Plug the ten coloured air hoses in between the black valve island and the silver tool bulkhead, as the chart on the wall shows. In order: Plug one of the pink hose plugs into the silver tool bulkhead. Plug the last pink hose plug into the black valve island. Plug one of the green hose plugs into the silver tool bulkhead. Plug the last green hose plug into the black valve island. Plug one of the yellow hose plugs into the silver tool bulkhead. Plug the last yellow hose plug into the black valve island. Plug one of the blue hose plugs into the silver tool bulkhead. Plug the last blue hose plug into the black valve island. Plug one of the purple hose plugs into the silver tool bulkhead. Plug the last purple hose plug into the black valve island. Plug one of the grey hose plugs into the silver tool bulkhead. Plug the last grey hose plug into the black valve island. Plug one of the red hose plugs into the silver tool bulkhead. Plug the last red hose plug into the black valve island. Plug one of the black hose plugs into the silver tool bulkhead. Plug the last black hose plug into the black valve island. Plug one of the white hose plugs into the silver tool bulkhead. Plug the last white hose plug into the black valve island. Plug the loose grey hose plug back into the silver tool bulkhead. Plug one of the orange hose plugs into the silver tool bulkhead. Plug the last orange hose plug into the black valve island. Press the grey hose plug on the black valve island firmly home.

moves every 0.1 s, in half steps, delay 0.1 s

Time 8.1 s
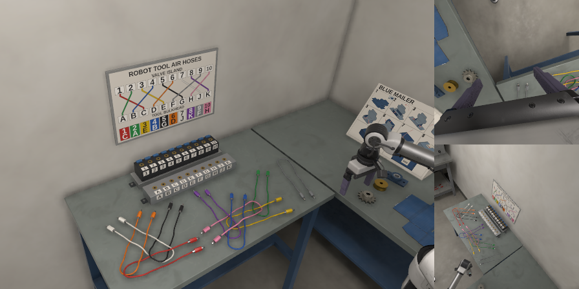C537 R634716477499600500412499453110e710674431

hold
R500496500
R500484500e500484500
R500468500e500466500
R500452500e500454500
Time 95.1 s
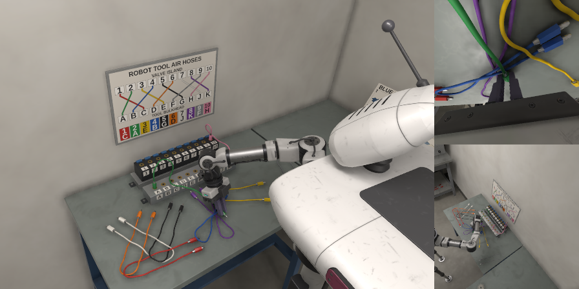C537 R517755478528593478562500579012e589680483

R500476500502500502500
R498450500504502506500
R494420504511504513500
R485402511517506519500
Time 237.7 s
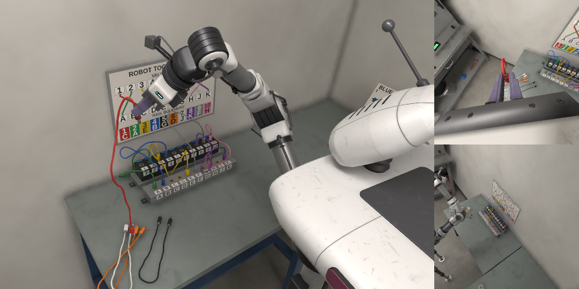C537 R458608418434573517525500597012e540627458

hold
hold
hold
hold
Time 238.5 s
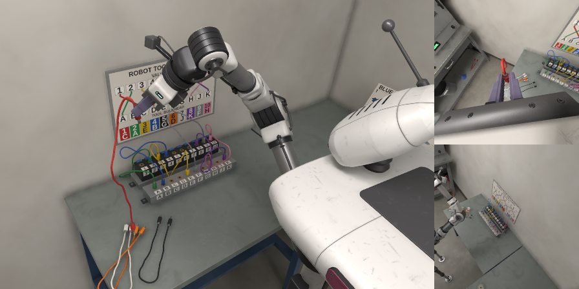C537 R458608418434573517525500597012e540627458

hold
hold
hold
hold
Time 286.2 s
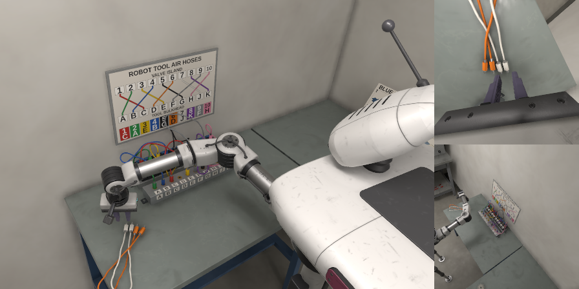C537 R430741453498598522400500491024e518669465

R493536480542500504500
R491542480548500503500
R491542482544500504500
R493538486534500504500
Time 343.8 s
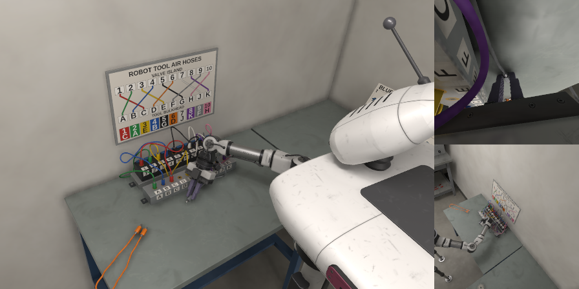C537 R485756497467583455582501442014e585702482

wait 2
R508482492502498498500
R515462485506494496500
R527438478515484489500e520454505
R537426476525474485500
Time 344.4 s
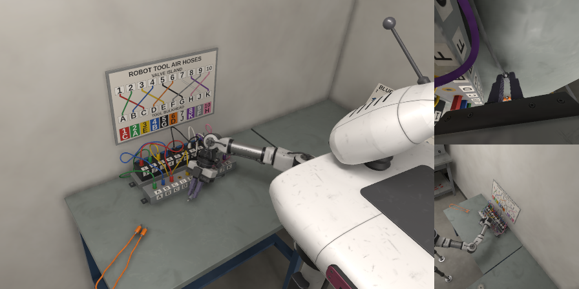C537 R487751495470585457583501445014e587699482

R539424480535468482500
R535432490541462480500
R530446502545460481500
R523458513547460483500
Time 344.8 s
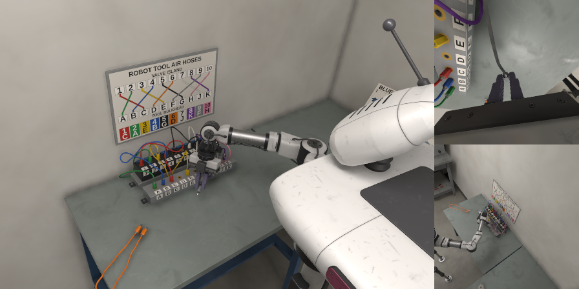C537 R495736492490597477594502467014e589683484

R521464517549460489500
R519466519550460493500
R519466521550460497500
R515468523550460499500
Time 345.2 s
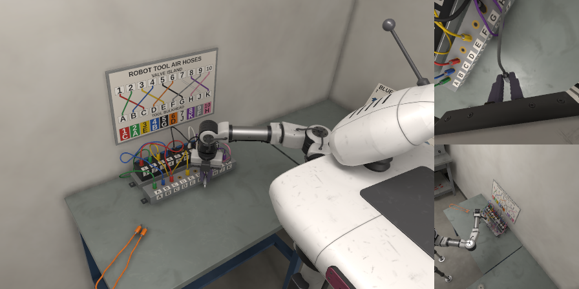C537 R500729496498599511600502496014e590669482

R510476528552462503500
R504484534550462507500
R498492540549460511500
R493498546549460515500
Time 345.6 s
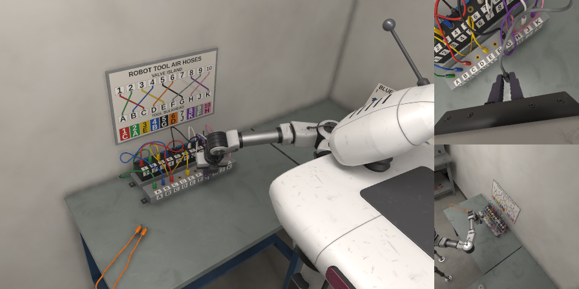C537 R501724502487588545597502526014e598662479

R485504551547462519500
R479512553543466522500
R471526558537470520500
R465538562529476516500
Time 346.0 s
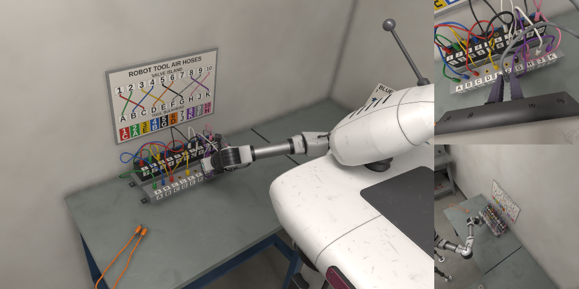C537 R498726513462567564586502550014e608667476

R463542562519486511500
R465538556508494508500
R472528542504498504500
R482516527e480514509
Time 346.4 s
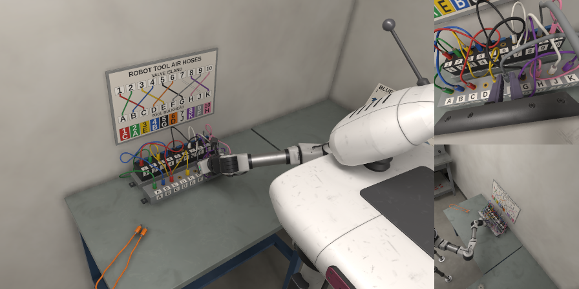C537 R490733525451556567581501559014e608680478

R491508515e490500505
hold
hold
hold
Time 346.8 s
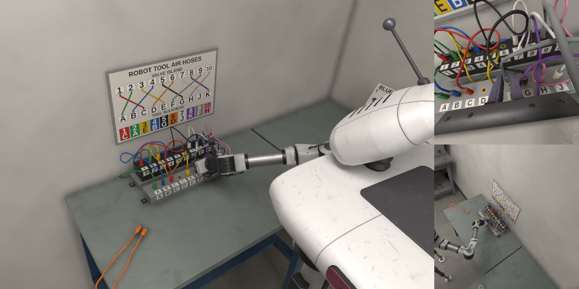C537 R488735527451555567581501559014e605682479

R500508500496500500500
R502518500494500502500
R502522500494500502500
R502522500
R500522500
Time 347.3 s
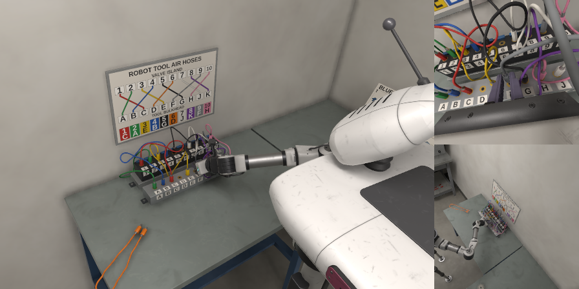C537 R488737527450557566581504559014e606684479

R500524500
R500516500
hold
hold
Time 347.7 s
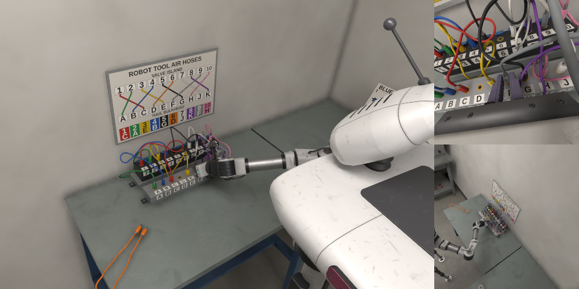C537 R489741527450556566581504559014e606687479

hold
R500516500
R498528500
R500536500e496514500
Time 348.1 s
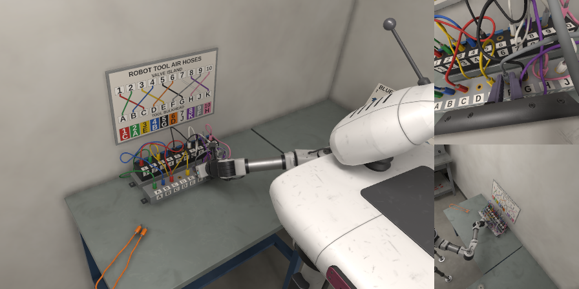C537 R489741527450556566581504559014e606688479

R500540500
R500532500
hold
hold
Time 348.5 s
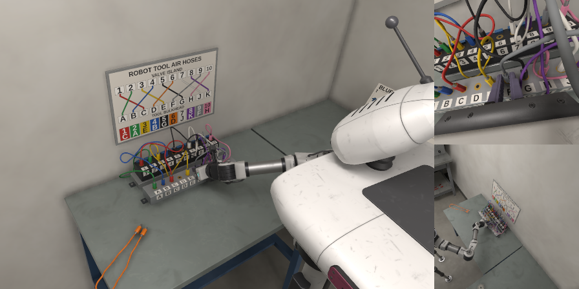C537 R489743527449554567581503559014e606690478

R500514500
R500498500
R500494500
hold
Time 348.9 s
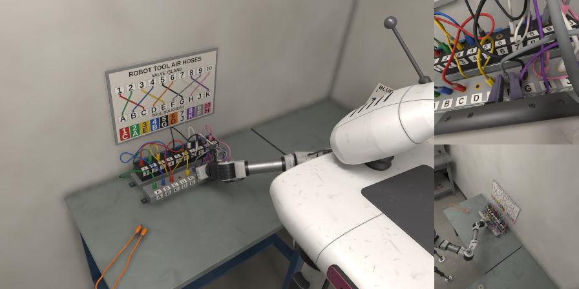C537 R489743527450556566581504559014e606689479

hold
R500496500502500500510
R500498500
hold
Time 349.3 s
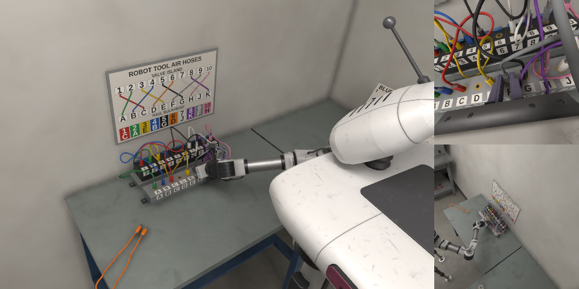C537 R489743527450558565581504558014e605687479

hold
hold
hold
hold
hold
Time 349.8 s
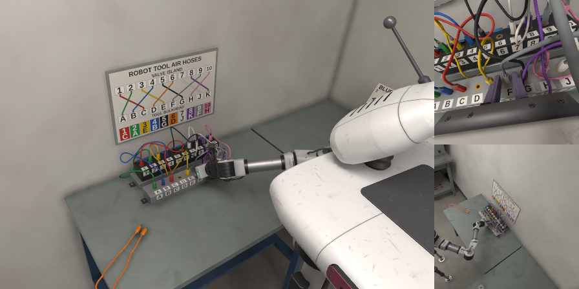C537 R488743527450557565581504559024e605688479

R507486486500498498500
R512466469498494494500e516454497
R513442447493482488500
R508430433485470485500
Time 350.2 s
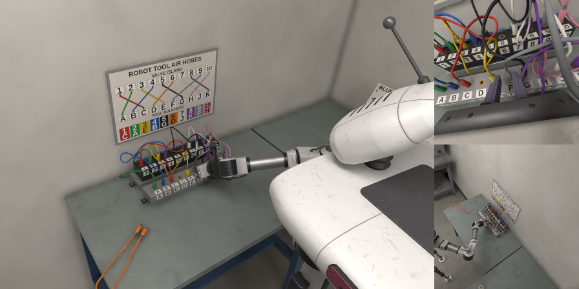C537 R490738523450559563579502561024e607684478

R492436424479458479500e501358478
R476452425479450475500e479376481
R458474428480444473500e462424494
R448494433480440473500e449468511
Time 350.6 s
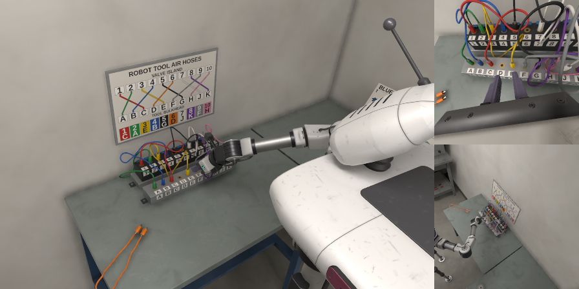C537 R488726508445574538557500582024e608659475

R442506435484438473500e435498524
R442510435488440471500e426518530
R442514433492440468500e414526531
R442512435496440468500e403520526
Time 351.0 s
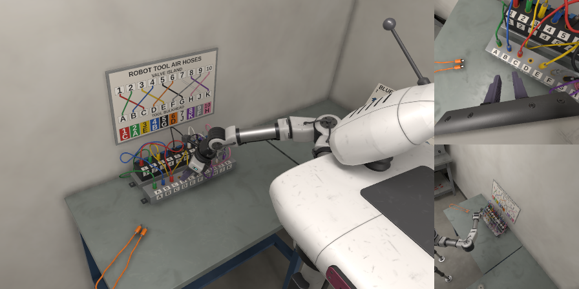C537 R477727494452587507517501598024e595656478

R442512437500440470500e393512518
R444514437502440470500
R444518437506440470500
R442520437510440469500
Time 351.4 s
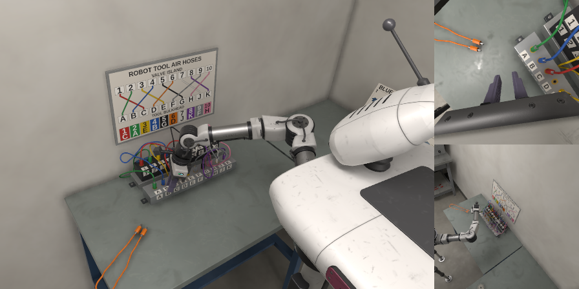C537 R465730480473596491474502596024e573659482

R442520437514442471500
R442522437517442473500
R444522437521442477500
R444522437523442479500
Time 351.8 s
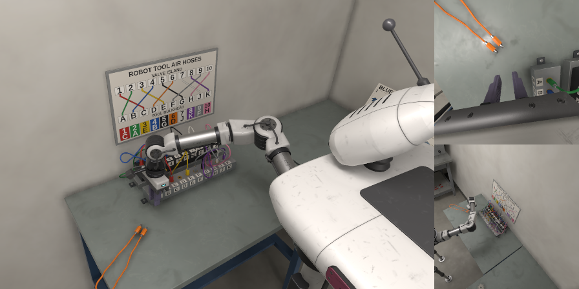C537 R453735467497600495436502577024e547660479

R445520441523442481500
R449520445523446483500
R459516454519458489500
R472510468514470493500
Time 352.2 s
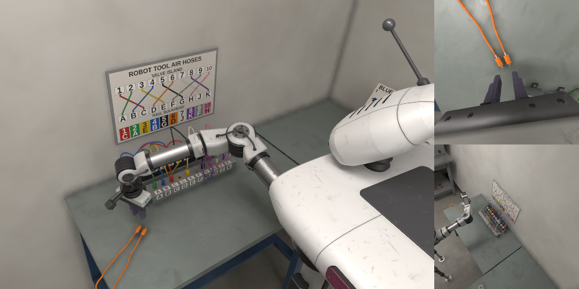C537 R442739454508599513411502545024e525661469

R485506485508484498500
hold
R500500500
hold
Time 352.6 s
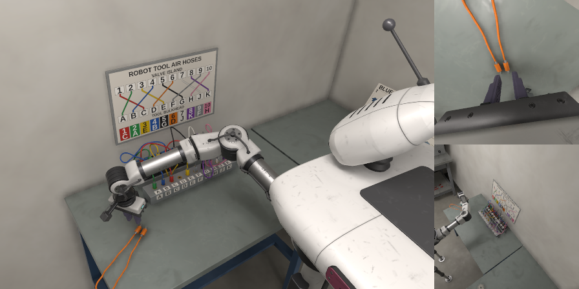C537 R440740452509598519407501536024e519661465

hold
hold
R496512498512500495506
R492522494527500488500
R485534489541500484500
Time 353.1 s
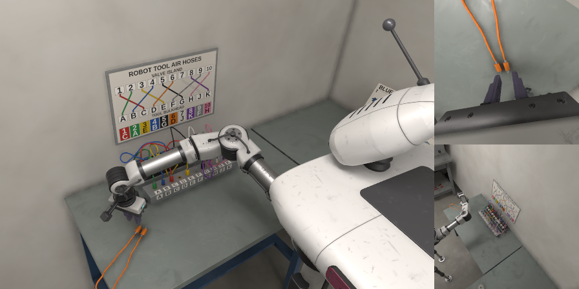C537 R440741452509597521407501536024e518661464

R483538489549500481500
R485540491547500483500
R488536493541498486500
R494532496526498491500
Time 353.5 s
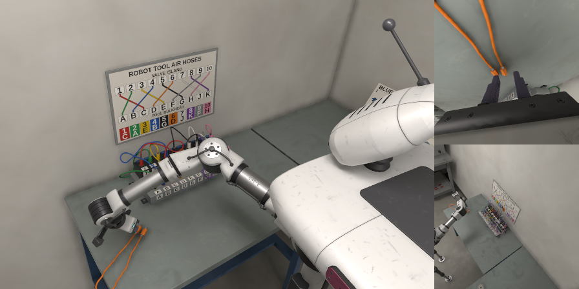C537 R437749449520584550407501536030e503665450

R496528498
R500522500502500500500
R500516500
hold
